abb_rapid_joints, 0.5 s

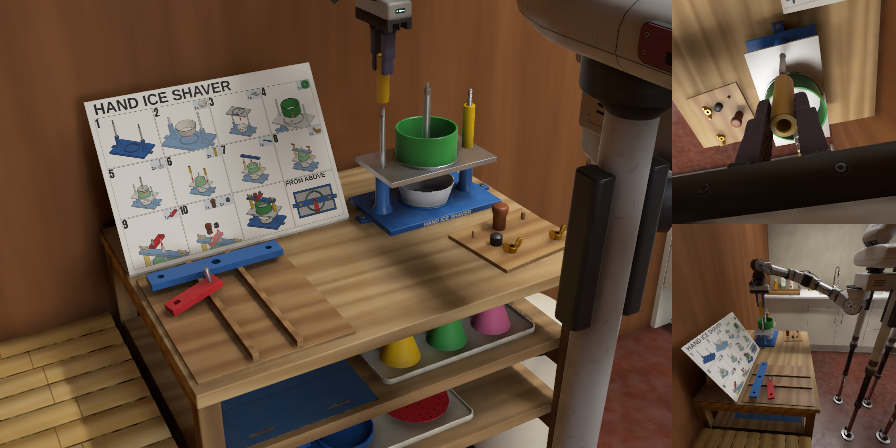R joints 37 110 -81 75 -73 103 -51, 816 33 294, 1 0 -100, 100 4 1, 21. Torso joints 579. Camera -430 697 740, 80 -36 -47, -43 -90 -2
MoveAbsJ [36.5,109.7,-81.4,74.7,-73.2,102.9,-50.7], vmax, fine, tool0;
g_MoveTo 20.9;
Set_torso [578.7];

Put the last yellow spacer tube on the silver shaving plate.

MoveAbsJ [37.2,108.7,-81.6,76.2,-73.5,101.7,-50.2], vmax, fine, tool0;
g_MoveTo 0.0;
